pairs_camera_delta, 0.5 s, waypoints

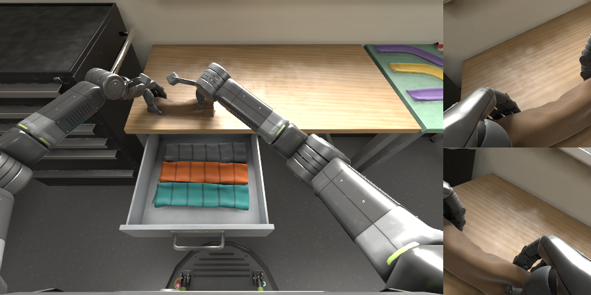R -75 -157 702, -21 49 85, 0 -86 50, 21, tips 15 29 125, 21 64 126, 3 66 125, -13 60 122, -28 61 109. L -224 -158 727, 31 52 80, -9 85 -52, 55, tips 15 -11 125, 21 -81 126, 4 -81 126, -13 -82 122, -27 -83 109. Base. Head 0 52. Camera 1321, 0 -55 -84

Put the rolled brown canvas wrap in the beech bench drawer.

R: position x=+0 y=+0 z=-1 grip=-4 thumb thumb_x=+0 thumb_y=+3 thumb_z=-1 index index_x=+0 index_y=-2 index_z=-1 middle middle_x=+0 middle_y=+0 middle_z=+0 ring ring_x=+0 ring_y=-1 ring_z=+0 little little_x=+0 little_y=+0 little_z=+0 | L: position x=+0 y=+6 z=-4 rotation rx=+0.0 ry=+0.0 rz=-0.3 grip=-17 thumb thumb_x=+0 thumb_y=-11 thumb_z=-1 index index_x=+0 index_y=+8 index_z=-1 middle middle_x=+0 middle_y=+7 middle_z=-1 ring ring_x=+0 ring_y=+10 ring_z=+0 little little_x=+0 little_y=+9 little_z=+0 | base forward=+0 left=+0 turn_left=+0.0 | head pan=-0.1 tilt=+0.0
